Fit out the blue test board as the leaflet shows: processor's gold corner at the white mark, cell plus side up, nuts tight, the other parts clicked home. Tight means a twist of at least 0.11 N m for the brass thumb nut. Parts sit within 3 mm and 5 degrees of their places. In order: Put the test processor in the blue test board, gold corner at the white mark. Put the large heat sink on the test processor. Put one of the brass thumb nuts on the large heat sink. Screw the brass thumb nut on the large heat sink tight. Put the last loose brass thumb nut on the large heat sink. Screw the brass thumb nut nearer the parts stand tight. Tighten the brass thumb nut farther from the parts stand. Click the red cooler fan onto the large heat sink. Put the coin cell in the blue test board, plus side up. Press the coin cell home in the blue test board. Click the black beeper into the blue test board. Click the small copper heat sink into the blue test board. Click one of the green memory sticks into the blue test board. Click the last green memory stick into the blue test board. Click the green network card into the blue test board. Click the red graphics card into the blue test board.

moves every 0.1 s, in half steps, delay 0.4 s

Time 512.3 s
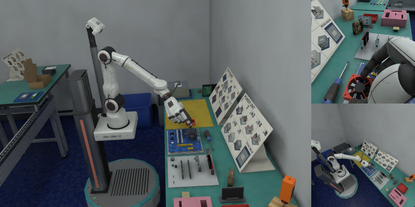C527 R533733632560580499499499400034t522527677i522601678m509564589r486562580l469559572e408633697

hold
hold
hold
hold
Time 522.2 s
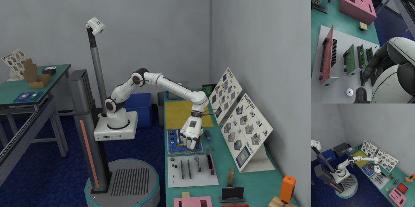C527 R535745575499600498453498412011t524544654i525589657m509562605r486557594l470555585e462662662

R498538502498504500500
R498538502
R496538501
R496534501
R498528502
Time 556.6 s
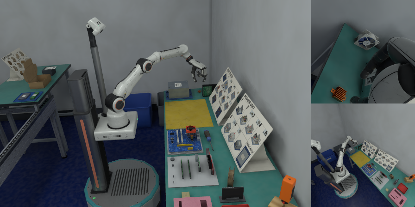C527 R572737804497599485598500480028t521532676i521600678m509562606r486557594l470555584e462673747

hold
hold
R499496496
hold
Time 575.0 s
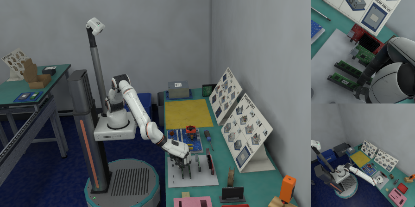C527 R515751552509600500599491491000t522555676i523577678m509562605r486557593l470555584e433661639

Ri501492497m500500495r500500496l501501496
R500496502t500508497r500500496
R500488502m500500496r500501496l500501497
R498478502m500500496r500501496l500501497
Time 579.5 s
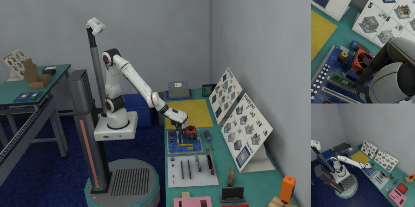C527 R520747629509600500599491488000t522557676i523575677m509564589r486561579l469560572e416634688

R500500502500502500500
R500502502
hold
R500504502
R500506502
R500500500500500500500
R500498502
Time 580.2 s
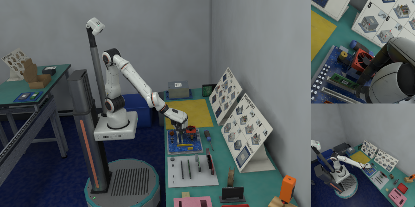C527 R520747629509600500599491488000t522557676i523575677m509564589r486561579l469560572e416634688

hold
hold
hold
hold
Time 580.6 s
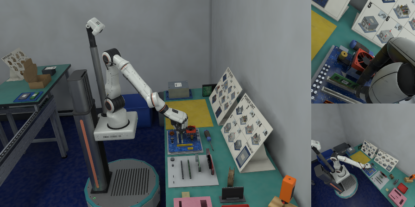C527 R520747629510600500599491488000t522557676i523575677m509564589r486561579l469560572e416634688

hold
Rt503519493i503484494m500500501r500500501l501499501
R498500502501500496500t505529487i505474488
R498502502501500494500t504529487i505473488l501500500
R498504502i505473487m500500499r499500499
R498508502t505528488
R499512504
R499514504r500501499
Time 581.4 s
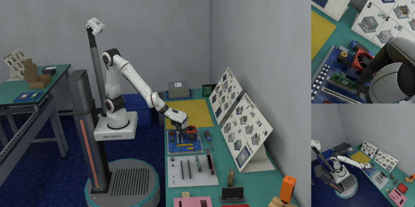C527 R520747629511599500599489488000t522558675i524575677m509564590r486561580l469559573e416634688

R499516504
R499518504
R499520504
R499520504t503528488i505472487
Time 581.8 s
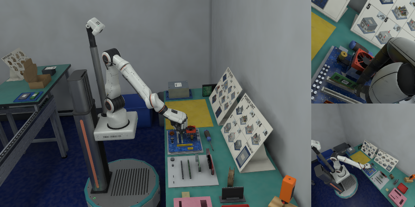C527 R520748629512599500598488487000t522559675i524575677m509564589r485560580l469559573e416634688

hold
hold
R498512502t502520492i503480491
R498506502t501506498i501494498
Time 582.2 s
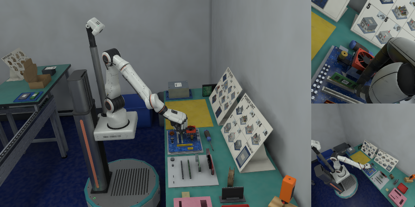C527 R520748629513599500598487487000t522559675i524575677m509564589r486561579l469559572e416634688

R498498502t500499500i500501500l500500501
R498486502t500499500i500501500l500500501
R498472500t500499500i500501500l501500500
R500458500l501500500
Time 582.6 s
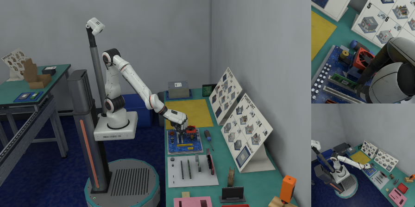C527 R520749629513599500598487487000t521558675i523575677m509564589r486561579l469559572e416634688

R500450500500504500500t501499500i500501500m500499502r500499502l501499501
R500446500502510502500t501497500i500503500m500501505l500499502
R500442502505516503500t500497501i499504501m500500507r500497508l501496505
R503440503508522507500t500497501m500496508r500498505l501498508
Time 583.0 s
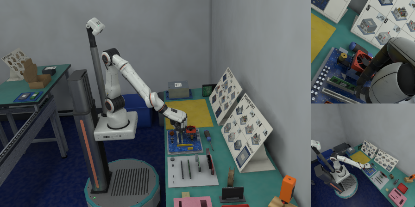C527 R519745629512599500598488488000t521556675i524576677m509564589r486561579l469559573e415634689

R503442505508526507500m500498509r500496506l501499504
R503446505506528507500i500501500m500500507r500497505l501500502
R504450507506532507500m500500503l501500502
R504454509505532505500m500500503r500500503
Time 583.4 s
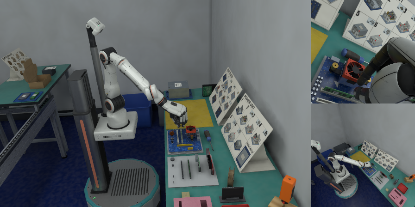C527 R519733630511599502597490478000t521553676i523580678m509564596r486558585l469556577e410633694

R503456512505534503500r500501502l500500503
R503458512502534502500r500501502
R503462514502536498500r500501502l500500502
R501464516503538493500r500501501
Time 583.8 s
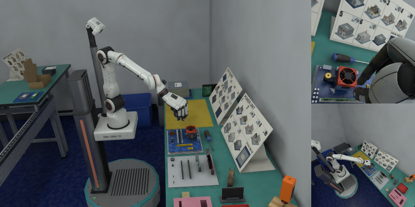C527 R520722631507600505590496456000t521552676i523581678m509562604r486555591l470556581e405633698

R500468518503538493500
R500470520503540493500
R503472524505542493500
R502474526506546490500
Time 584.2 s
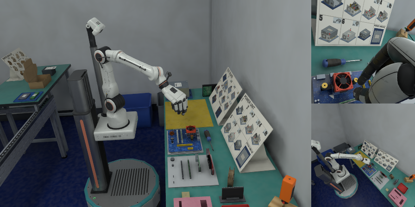C527 R521713634510599506574496433000t521552676i523581678m509562606r486556594l469556584e401633701

R503476532508550488500
R502478538510556488500
R502486545511558483500
R501496551512556479500
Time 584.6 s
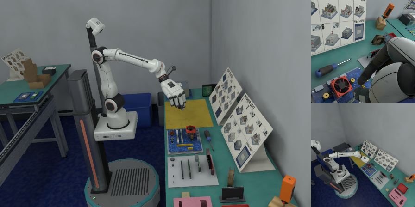C527 R521706638518598505550495413000t521552676i523581678m509562606r486557594l469556584e396633703

R500508555513552475500
R498518556513546473500
R497528560513538473500
R497534560513532475500
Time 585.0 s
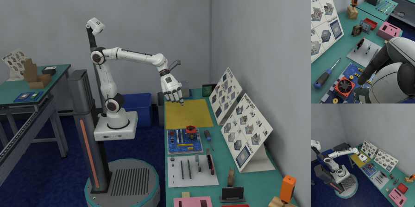C527 R522702646533594500508498400000t521552676i523581678m509562606r486557594l469556584e394634701

R496534550510522481500
R497528535508512490500
R498518519505504497500
hold
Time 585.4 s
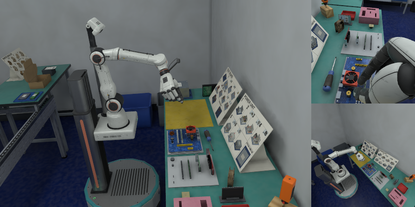C527 R523705658552585494476507403000t521552676i523581678m509562606r486557594l469556584e392634699

hold
hold
hold
R498500500500500500500
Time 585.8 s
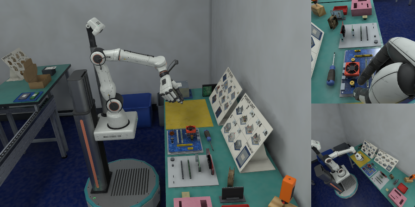C527 R523709665558581492468513406000t521552676i523581678m509562606r486557594l469556584e393634697

B500498500
B501493500
B501486500
B502479500
B502472500
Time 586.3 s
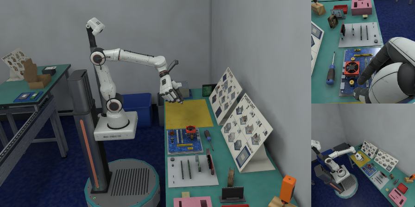C527 R523709665558581492468514406000t521552676i523581678m509562606r486557594l469556584e392634697

B503465500
R499500496 B504458500
B504452500
B505447501
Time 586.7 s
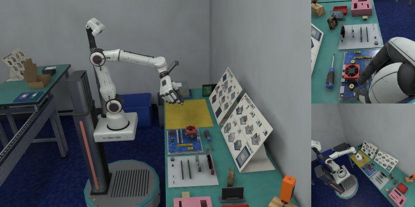C527 R523709659558581492468513406000t521552676i523581678m509562606r486557594l469556584e393634692

B505442501
B505439500
B506436500
B506433500
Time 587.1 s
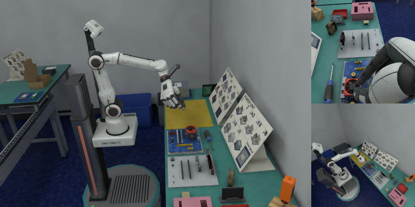C527 R525709642558581492468513406000t521552676i523581678m509562606r486557594l469556584e394634674

B506431500
B506429501
B507428501
B506429500
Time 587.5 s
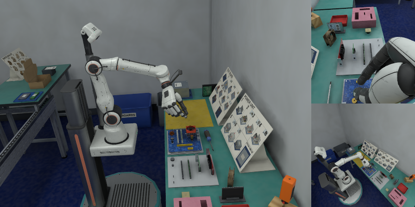C527 R526709615558581492468513406000t521552676i523581678m509562606r486557594l469556584e396634647

B506430500
B506433501
B506435501
B505439500
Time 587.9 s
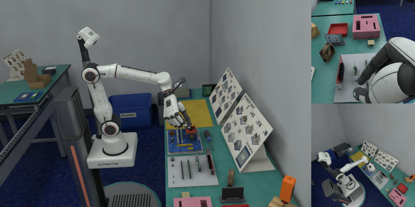C527 R528709584558581492469513406000t521552676i523581678m509562606r486557594l469556584e398634616

B505441500
B505447500
B504453500
B503458500
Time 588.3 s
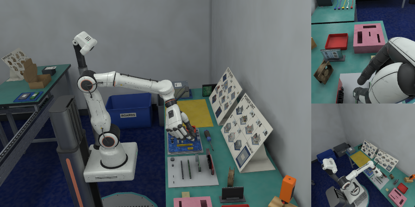C527 R530710554558581493469514406000t521552676i523581678m509562606r486557594l469556584e400634587

B503464500
B503471500
B502478500
B501485500
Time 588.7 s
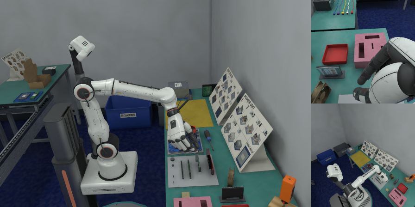C527 R532710531558581493469514406000t521552676i523581678m509562606r486557594l469556584e401634563

B501493501
hold
hold
hold
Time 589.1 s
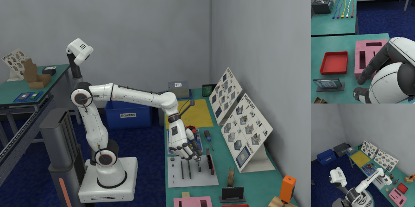C527 R533710517558581493469514406000t521552676i523581678m509562606r486557594l469556584e402634550

hold
R516500507498508498500t500496500i499504500
R532502518495518497500
R539508539495534495500t500496500
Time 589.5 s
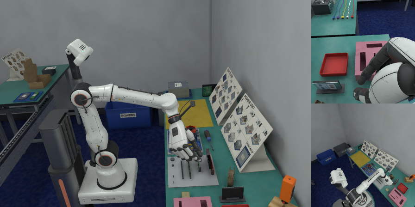C527 R533709516558581493469514406000t521552676i523581678m509562606r486557594l469556584e402634548

R535514558496548493500
R519518570506558499500
R501524571520560506500
R484528569529560510500
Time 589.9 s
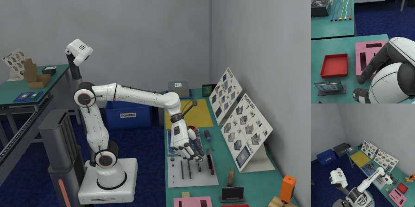C527 R536710518558581488463512408003t521549676i522584678m509562606r486557594l469556584e408633548

R474532567531558512500
R468536562532558516500
R467542554533556519500
R469546544537552527500
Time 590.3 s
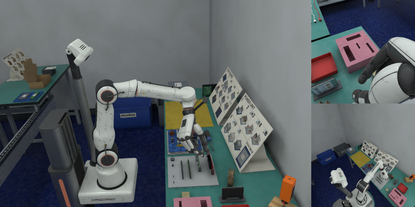C527 R540713531548582469429516431005t521547676i522585678m509562606r486557594l469556584e432634553

R472548533542548532500
R480554521540540534500
R486558511535534531500
R491552504525522521500
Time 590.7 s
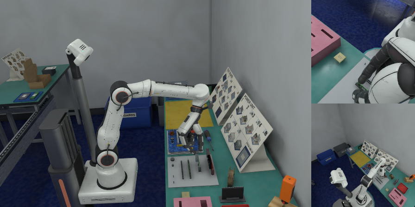C527 R533722545525593472406517472005t521547676i522585678m509562606r486557594l469556584e448639556

R494540499512510510500
R494520499505504503500
hold
hold
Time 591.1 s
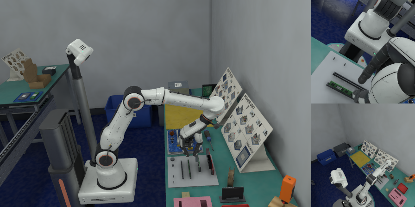C527 R527734552496600494400496505005t521547676i522585678m509562606r486557594l469556584e463646552

hold
hold
hold
R497500497
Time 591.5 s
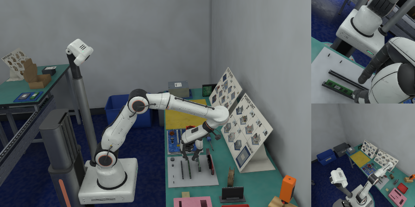C527 R526739552491600500401491510005t521547676i522585678m509562606r486557594l469556584e467649550

hold
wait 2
R496516501502498500500
R492534502
R490542502
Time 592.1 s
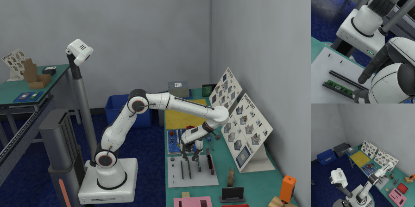C527 R526739552491600501401491510005t521547676i522585678m509562606r486557594l469556584e466649550

R492540502500498498500
R494534499
R494524499
R496512499
R498502498
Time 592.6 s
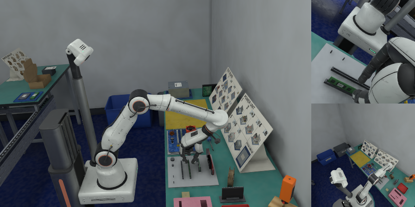C527 R525746552491600501401491509005t521547676i522585678m509562606r486557594l469556584e468649550

hold
hold
Rt500503500i500498500
Rt500505500i500496500
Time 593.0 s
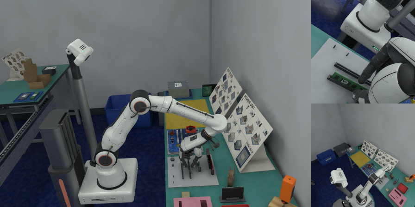C527 R524752552492600501401492508005t521547676i522585678m509562606r486557594l469556584e468650551

Rt500505500i500495500
Rt500504500i501495500
Rt500504500i501495500
Rt500504500i501495500
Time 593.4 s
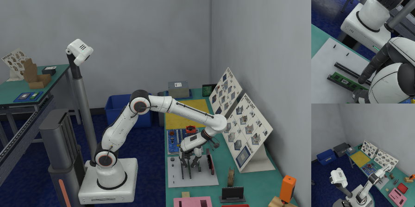C527 R524752552492600501401492508003t521549676i522584678m509562606r486557594l469556584e468650551

Rt500504500i500495500
Rt500500499i500499500
Rt501505498i501495498m500500498r500500499l501500499
Rt501510497i502491496m500499495r500500496l501500496
